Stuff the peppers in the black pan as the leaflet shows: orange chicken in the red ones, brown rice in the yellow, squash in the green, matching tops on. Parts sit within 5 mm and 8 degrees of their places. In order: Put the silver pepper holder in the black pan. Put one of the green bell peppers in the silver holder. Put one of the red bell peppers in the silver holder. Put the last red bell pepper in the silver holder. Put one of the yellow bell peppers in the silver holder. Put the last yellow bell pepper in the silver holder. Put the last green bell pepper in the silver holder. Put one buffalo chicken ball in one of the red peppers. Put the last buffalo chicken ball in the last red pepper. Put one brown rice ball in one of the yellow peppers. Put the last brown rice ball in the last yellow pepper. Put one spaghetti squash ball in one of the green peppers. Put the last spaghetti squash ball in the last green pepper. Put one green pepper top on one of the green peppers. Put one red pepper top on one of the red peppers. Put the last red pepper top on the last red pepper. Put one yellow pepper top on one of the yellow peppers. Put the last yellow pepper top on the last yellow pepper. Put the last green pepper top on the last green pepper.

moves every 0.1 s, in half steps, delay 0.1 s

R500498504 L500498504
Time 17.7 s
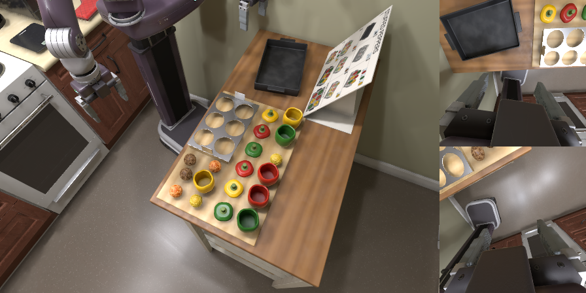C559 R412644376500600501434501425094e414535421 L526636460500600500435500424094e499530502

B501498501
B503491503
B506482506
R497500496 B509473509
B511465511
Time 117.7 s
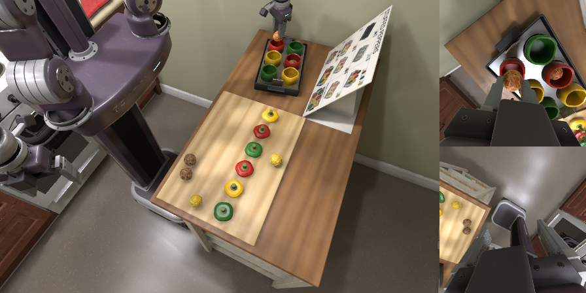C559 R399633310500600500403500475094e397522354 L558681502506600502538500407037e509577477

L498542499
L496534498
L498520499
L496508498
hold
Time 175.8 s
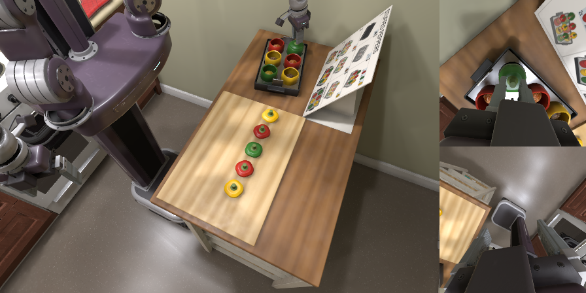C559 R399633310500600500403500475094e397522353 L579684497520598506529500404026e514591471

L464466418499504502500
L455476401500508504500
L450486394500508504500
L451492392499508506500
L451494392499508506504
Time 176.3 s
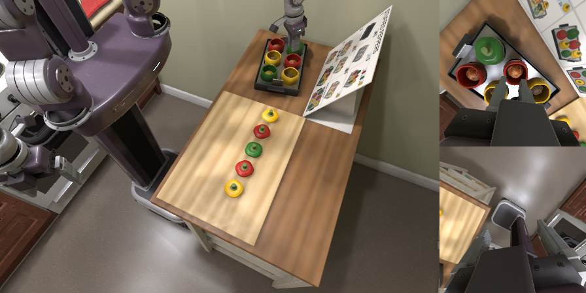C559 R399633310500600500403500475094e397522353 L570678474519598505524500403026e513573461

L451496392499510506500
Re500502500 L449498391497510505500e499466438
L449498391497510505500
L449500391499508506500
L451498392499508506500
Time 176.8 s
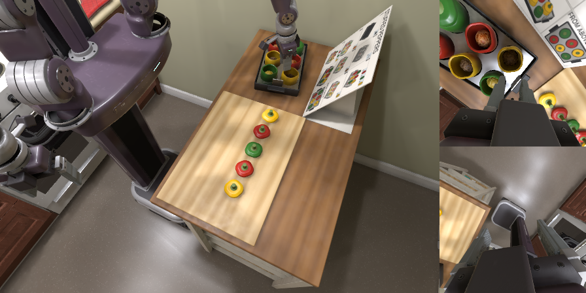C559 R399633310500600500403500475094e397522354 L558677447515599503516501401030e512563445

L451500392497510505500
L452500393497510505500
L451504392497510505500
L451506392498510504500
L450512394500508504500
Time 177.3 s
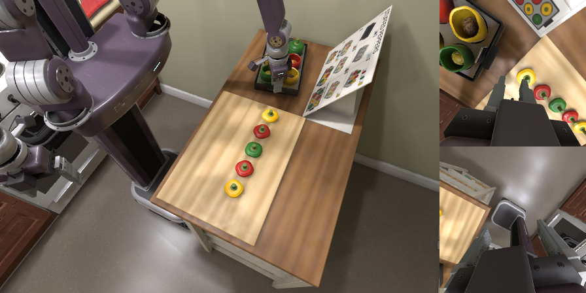C559 R399633310500600500403500475094e397522354 L546678419511599501508500400030e508560427

L451516395499508506500
L454526399497508505500
L457538407497508505500
L467542430498506504500
L479540459
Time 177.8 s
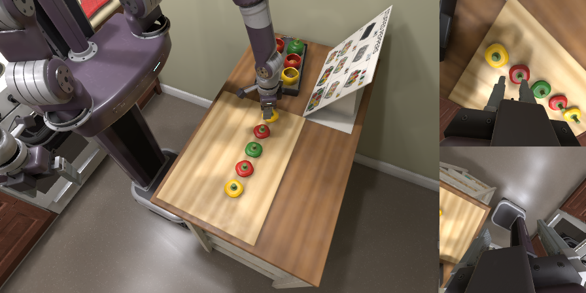C559 R399633309500600500403500475094e397522354 L535685393507600501502501400030e504564409

L491528484
hold
L497502501
hold
hold
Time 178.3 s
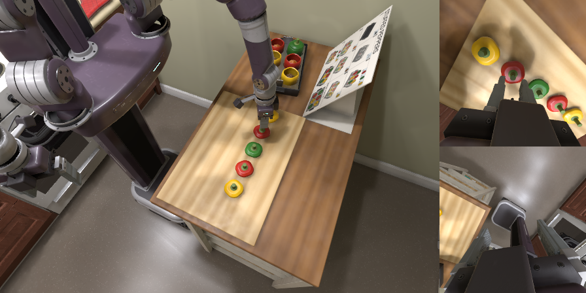C559 R399633310500600500403500475094e397522354 L533690390507600500501500400030e504570404

hold
L499506502
L499518502
L497534501
L497542501
L496536503
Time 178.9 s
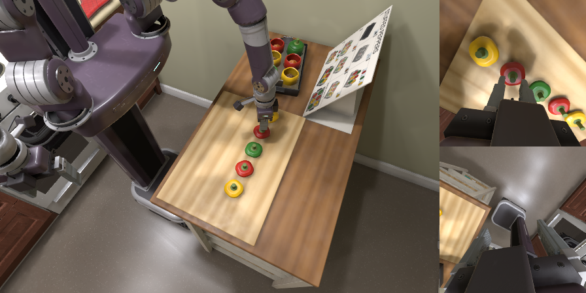C559 R399633309500600500403500475094e397522354 L533694390507600500501500400030e505573404

L499524502498500499479
L499512502
L499504502
hold
hold
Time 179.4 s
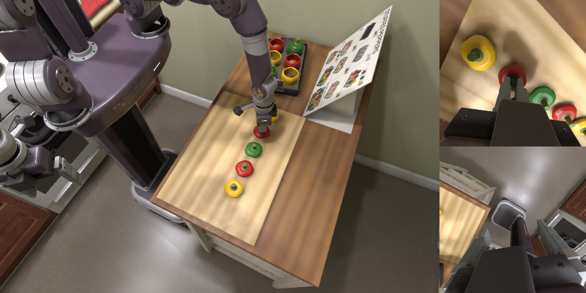C559 R399633309500600500403500475094e397522354 L533699390507600499501499400013e506578403

hold
hold
L499486502
L500468504
L505440512
L508420527500498500500
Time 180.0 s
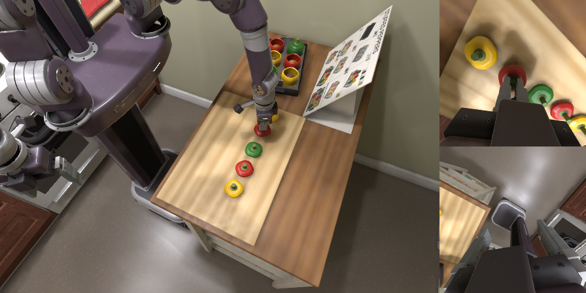C559 R399633309500600500403500475094e397522354 L533695390507600500501500400013e505576404

L519416549500496500500
L531426571500494500500
L540442587499492502500
L545458594502492501500
L547472600502494501500
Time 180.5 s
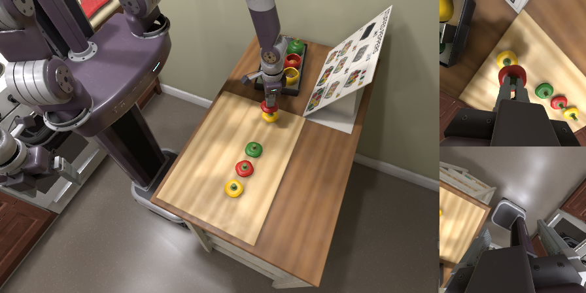C559 R399633309500600500403500475094e397522353 L540677406507600499505498400013e505560416

L548482602502494501500
L547490604500494500500
L547494604501494498500
L547496604501494498500
L547498604503492499500
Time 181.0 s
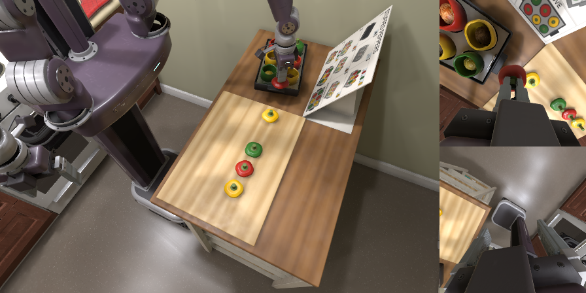C559 R399633310500600500403500475094e397522353 L553674432506600499510498401013e509560434

L547500604503492499500
L548500602501494498500
L548500602501494498500
L546502601501494498500
L543504598501494498500
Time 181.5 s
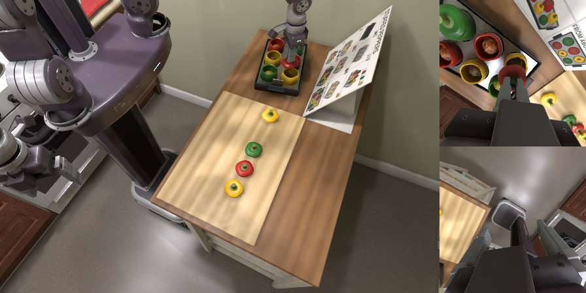C559 R399633310500600500403500475094e397522353 L565675458506600500516499401013e513567450

L539506589
L529510565503496499500
L517510541
L507506517
hold
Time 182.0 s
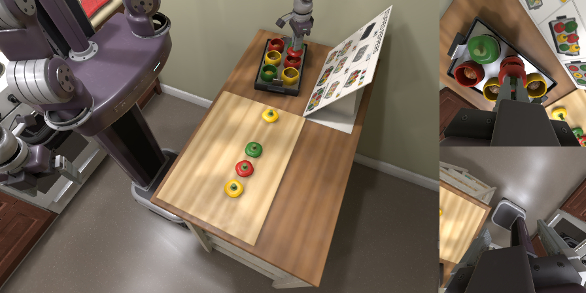C559 R399633310500600500403500475094e397522354 L573677475506600501520499402013e515578461

hold
hold
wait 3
L496496498
hold
L496498498
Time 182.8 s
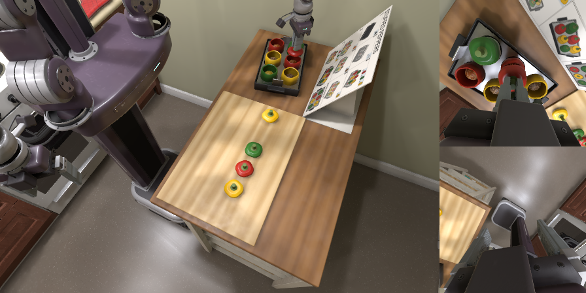C559 R399633310500600500403500475094e397522354 L573677475507600501520500402013e515579461

hold
hold
L496508498
L496520498
L497532496
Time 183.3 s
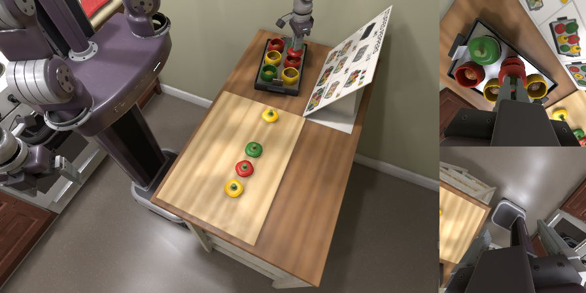C559 R399633310500600500403500475094e397522354 L573678475507600501519500402013e516579461

L499538497
L498532499
L497520501
hold
L496500498500502500500
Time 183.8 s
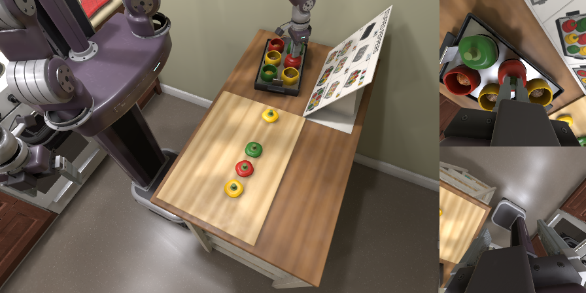C559 R399633310500600500403500475094e397522354 L573686475507600501519500402013e517586461

hold
hold
L498498499500500500514
hold
hold
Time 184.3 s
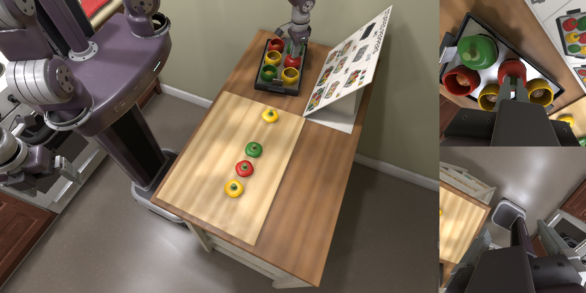C559 R399633310500600500403500475094e397522354 L573686475506600501519500402014e517586461

hold
L497496501
L496484500
L494470494
L482462466
L468464436
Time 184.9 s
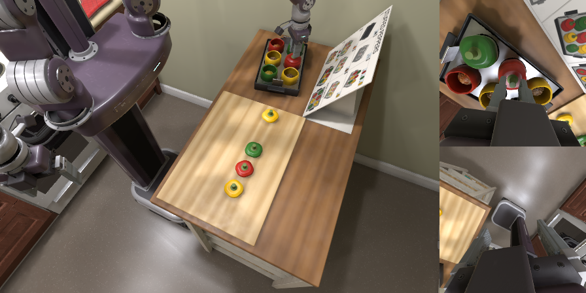C559 R399633310500600500403500475094e397522354 L573684475507600501519500402027e516584461

L456472411
L449482400
L449490396
L449492396500502500504
L448494398
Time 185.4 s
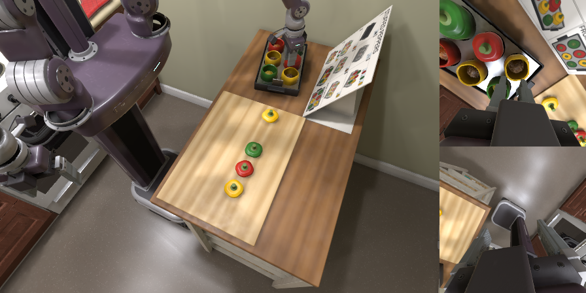C559 R399633310500600500403500475094e397522354 L563678453507600501519500402027e514569448

L448494398
L449496396
Re502500501 L449498396e488480433
L449498396499502502500
L448500398
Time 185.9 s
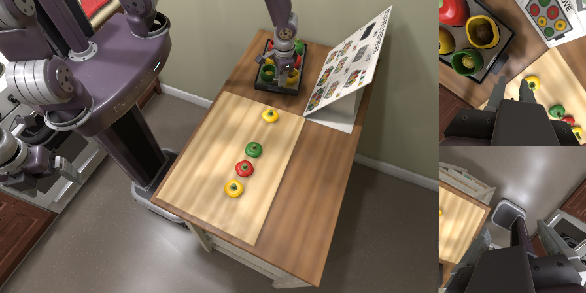C559 R399633310500600500403500475094e397522354 L550677426508600502518500402031e510561431

L448498398
L449498396
L449500396
L449502396
L448502398498502499500
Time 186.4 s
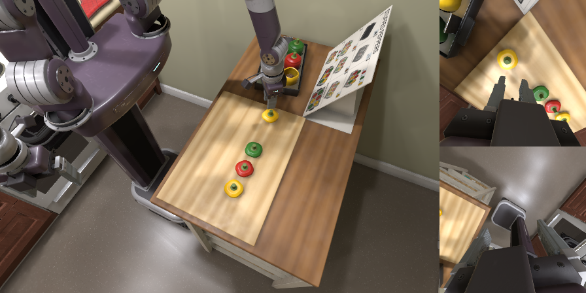C559 R399633309500600500403500475094e397522354 L537677400507600502517501401031e503560412

L448504398
L448508398
L448510398499502502500
L450514399
L451520400
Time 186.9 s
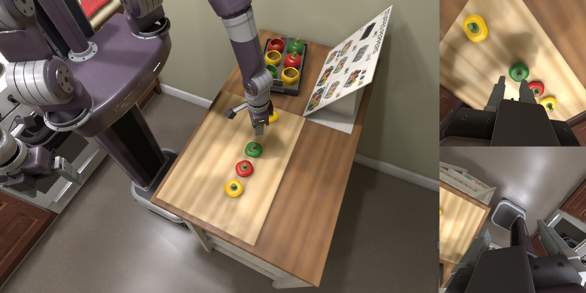C559 R399633309500600500403500475094e397522354 L525679373507600502516501401031e493563395

L454530408
L459538419
L474538447
L486532475
L495520493
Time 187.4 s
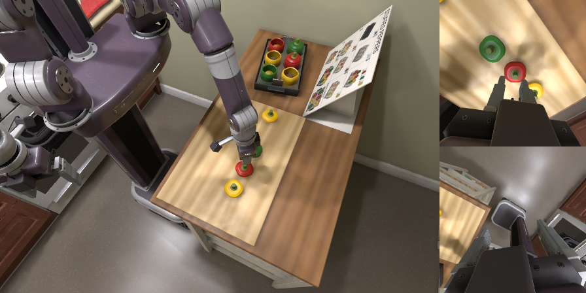C559 R399633309500600500403500475094e397522354 L514687351507600502516501401031e486573382

hold
hold
hold
hold
hold
L500498504
